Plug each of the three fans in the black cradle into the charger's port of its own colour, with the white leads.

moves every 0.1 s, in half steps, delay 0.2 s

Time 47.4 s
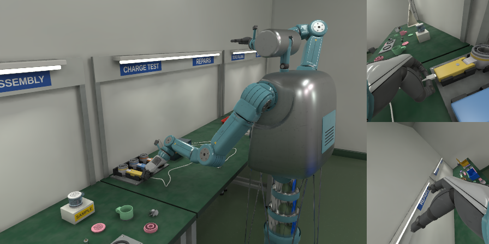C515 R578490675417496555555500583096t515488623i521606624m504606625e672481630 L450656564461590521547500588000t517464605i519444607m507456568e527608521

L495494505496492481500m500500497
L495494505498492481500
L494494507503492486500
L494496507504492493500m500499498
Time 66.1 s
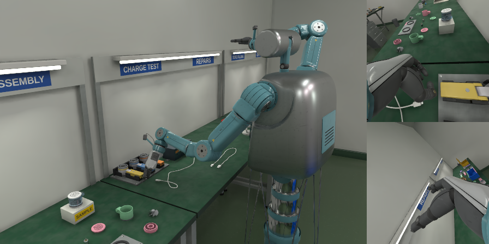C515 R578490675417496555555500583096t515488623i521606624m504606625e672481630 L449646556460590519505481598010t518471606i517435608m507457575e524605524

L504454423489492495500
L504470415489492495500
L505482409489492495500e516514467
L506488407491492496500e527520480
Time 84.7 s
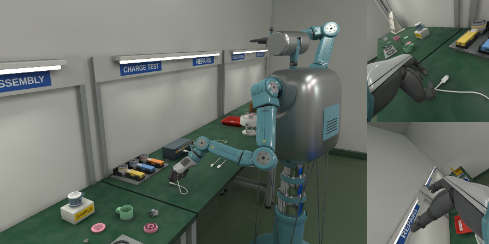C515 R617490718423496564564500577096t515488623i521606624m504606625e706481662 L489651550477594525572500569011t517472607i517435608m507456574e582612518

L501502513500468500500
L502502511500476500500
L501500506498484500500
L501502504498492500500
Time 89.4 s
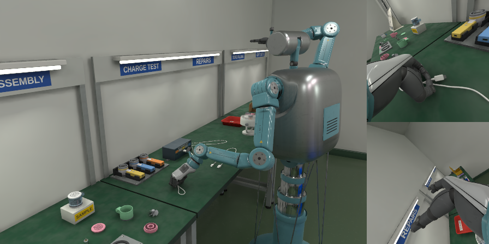C515 R617490718423496564564500577096t515488623i521606624m504606625e706481662 L487662554477594526574499567000t518464605i520452607m507456564e580613521

L500484500500502500500t499508503i498485501m500500505
L500474500500508500500t499505500i499493500m500500502
L500470498500514500500t500501499m500500502
L501474496500522500500i500501500m500500504
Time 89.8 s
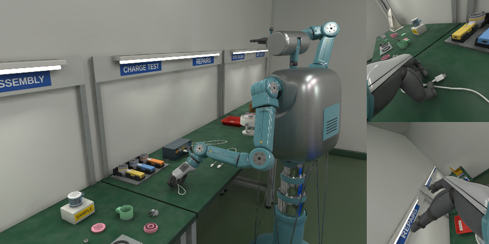C515 R617490718423496564564500577096t515488623i521606624m504606625e706481662 L487658553478594526576500565011t517472607i517434607m506456571e580613519

L502476499500528500500m500500503
L502478499500530500500
L502482499500526500500e492468455
L500486498500520500500
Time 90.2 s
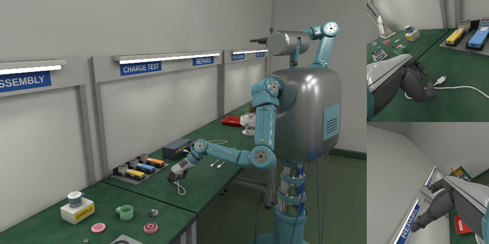C515 R617490718423496564564500577096t515488623i521606624m504606625e706481662 L488653553483594530587500550011t517471606i518435607m506456574e579608511

L500492498500512500500
hold
L500500500
hold
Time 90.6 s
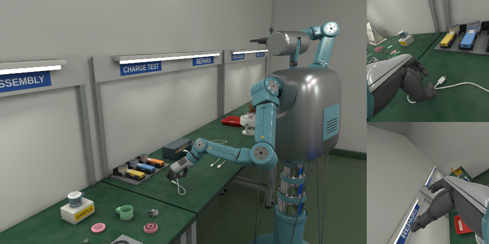C515 R617490718423496564564500577096t515488623i521606624m504606625e706481662 L488651553486594531591500541011t517471606i518435607m506456574e578604506

hold
L496508507500492500500
L492516515500482500500
L489524522500474500500
L486528525500468500500
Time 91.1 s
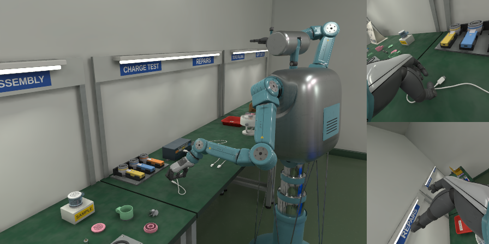C515 R617490718423496564564500577096t515488623i521606624m504606625e706481662 L487653554484594531588500547011t517471606i518435607m506456574e578607510

L486528523500468502500
L489528520500474502500
L495528513500484500500
L499524504
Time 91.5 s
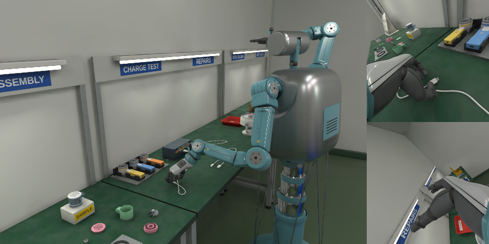C515 R617490718423496564564500577096t515488623i521606624m504606625e706481662 L484659559477594526576500565011t517471606i518435607m506456574e577614523

L505516497
L506508493
L504506493
L503506495
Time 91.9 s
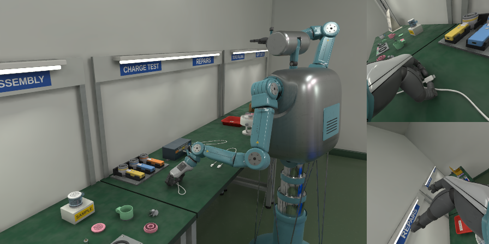C515 R617490718423496564564500577096t515488623i521606624m504606625e706481662 L484662559477594526575500567010t519471606i518435607m506456574e577615525

Lt498500500
Lt498498500i500502500
Lt498496500i500504500
hold
Lt499496500i501504500
Li501504500
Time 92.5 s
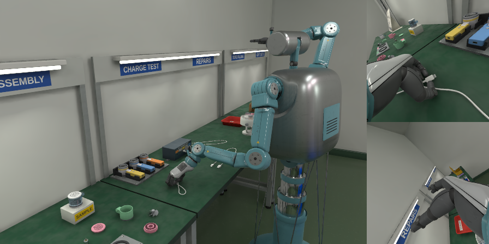C515 R617490718423496564564500577096t515488623i521606624m504606625e706481662 L485662559477594526575500567007t519469606i518438607m506456574e578615525

Lt499497500i501504500
Li499500500
Lt499498499i500502499
Lt500494497i501506497m500500497
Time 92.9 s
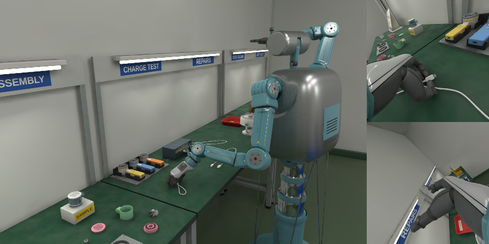C515 R617490718423496564564500577096t515488623i521606624m504606625e706481662 L485662559477594526575500567004t519468606i519441608m506456574e578615525

Lt500492496i502508496
Lt500492497i501508497m500500497
Lt500493498m500500497
Lm500500497
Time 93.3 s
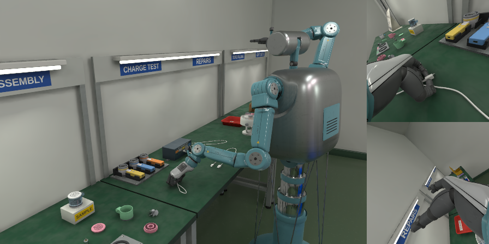C515 R617490718423496564564500577096t515488623i521606624m504606625e706481662 L485662559477594526575500567000t519465605i519446605m506456571e578615525

Lt500493497i501505498m500500497
Lt500492497i501506498m500500497
Lm500500497
L500502498t500494497i501505498m500500499
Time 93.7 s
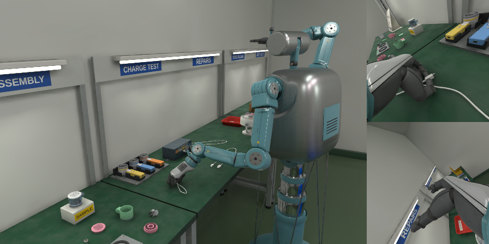C515 R617490718423496564564500577096t515488623i521606624m504606625e706481662 L485662559477594526575500567000t519464605i519446606m506456567e578615525

L504498501t499499499i500499500m500500502
L507496506500500500500t499505502i499492501m500502505
L508496508t499507501i499490501m500500507
L508496508t499507501i499491501
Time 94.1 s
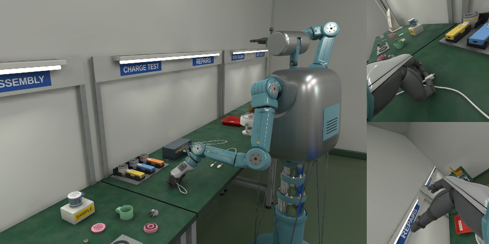C515 R617490718423496564564500577096t515488623i521606624m504606625e706481662 L486662559477594526574500567000t518465606i519443607m507457568e578615525

L508498508t499504500m500499504e503498497
L507498506i499499500
L505496503
L503492503
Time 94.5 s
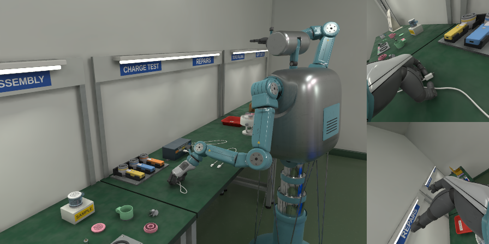C515 R617490718423496564564500577096t515488623i521606624m504606625e706481662 L487661561477594526575500567011t517472607i518434608m507457574e579615525

L501488502
L502484499t500499500
L506476491
L511472486
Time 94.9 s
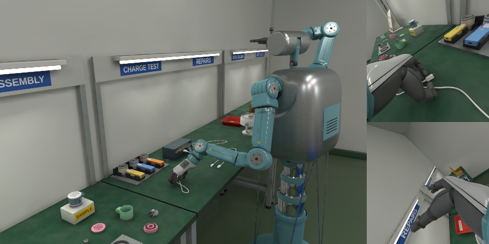C515 R617490718423496564564500577096t515488623i521606624m504606625e706481662 L488659561477594526575500567011t517472607i517435608m507457574e579615525

L515470479
L515474479
L512480484
L508490492
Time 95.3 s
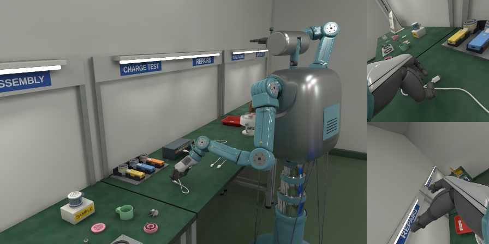C515 R617490718423496564564500577096t515488623i521606624m504606625e706481662 L491653557477594526575500567010t517471607i517435608m507457574e582614521

L503496495
hold
hold
hold
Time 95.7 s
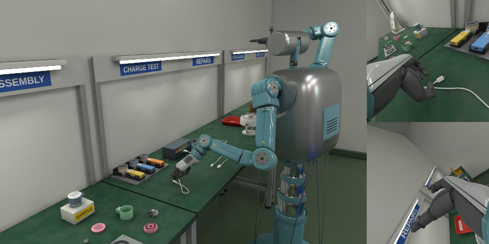C515 R617490718423496564564500577096t515488623i521606624m504606625e706481662 L492651556477594526575500567010t517471607i517435608m507457574e583613520

hold
hold
hold
hold
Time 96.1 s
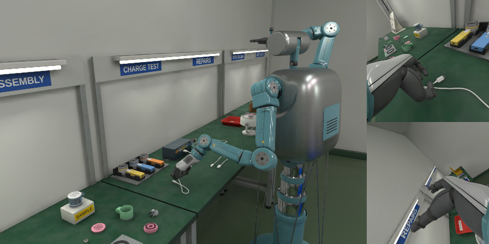C515 R617490718423496564564500577096t515488623i521606624m504606625e706481662 L492651556477594526575500567010t517471607i517435608m507457574e583613520

hold
hold
hold
hold
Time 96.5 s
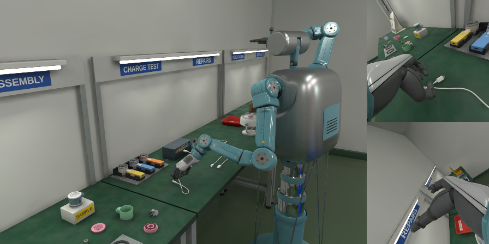C515 R617490718423496564564500577096t515488623i521606624m504606625e706481662 L492651556477594526575500567010t517471607i517435608m507457574e583613520

hold
hold
hold
hold
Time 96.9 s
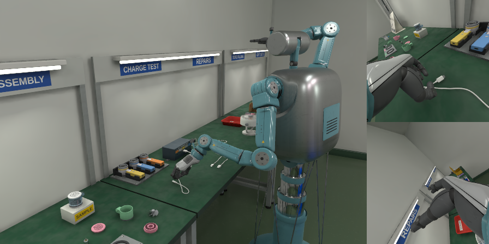C515 R617490718423496564564500577096t515488623i521606624m504606625e706481662 L492651556477594526575500567010t517471607i517435608m507457574e583613520

L493504503498498500500
L486510505498496500500
L480514508500494500500
L475514509500494500500
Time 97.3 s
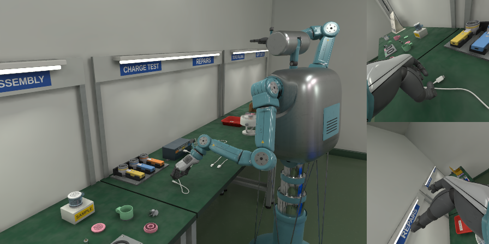C515 R617490718423496564564500577096t515488623i521606624m504606625e706481662 L490652556477594525574500568010t517471607i517435608m507457574e582614521

L475516509500494500500
L475516509500494500500e475504517
L480514508500494500500
L483510504498494500500
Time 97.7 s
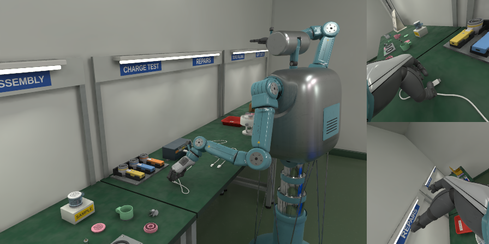C515 R617490718423496564564500577096t515488623i521606624m504606625e706481662 L485656558476594524570500571010t517471607i517435608m507457574e577615526

L489512502
L493512496
L496512493
L494510492
